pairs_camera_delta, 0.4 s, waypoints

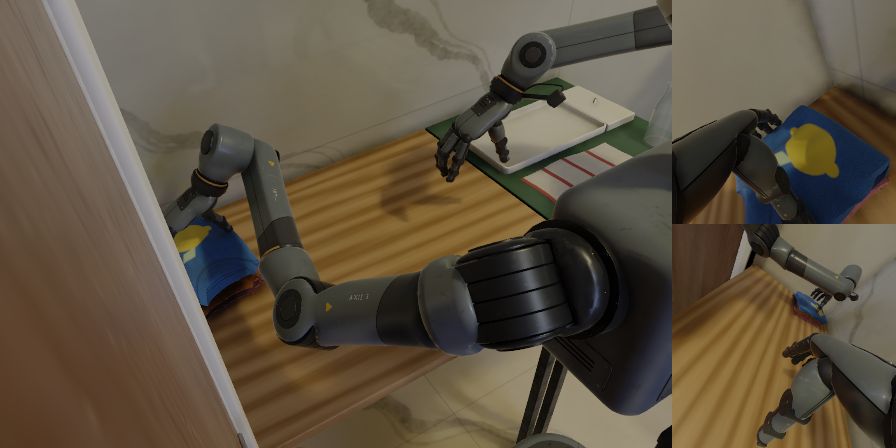R 270 -114 1028, 12 73 67, -95 27 -13, 96, tips 17 -13 122, 29 106 124, 6 107 125, -18 107 121. L -275 36 1029, 7 72 69, 88 -37 29, 96, tips 17 24 117, 31 -119 115, 6 -120 117, -19 -120 113. Base. Camera 766, -10 -74 -66

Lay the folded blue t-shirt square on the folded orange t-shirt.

R: position x=+0 y=+0 z=+0 thumb thumb_x=+0 thumb_y=+0 thumb_z=+0 index index_x=+0 index_y=-1 index_z=+0 middle middle_x=+0 middle_y=+0 middle_z=+0 ring ring_x=+0 ring_y=+0 ring_z=+0 | L: position x=+4 y=+11 z=+6 rotation rx=-0.1 ry=+0.1 rz=-0.1 thumb thumb_x=+0 thumb_y=+3 thumb_z=-2 index index_x=+0 index_y=+0 index_z=+0 middle middle_x=+0 middle_y=-1 middle_z=+0 ring ring_x=+0 ring_y=+0 ring_z=+1 | base forward=+0 left=+0 turn_left=+0.0
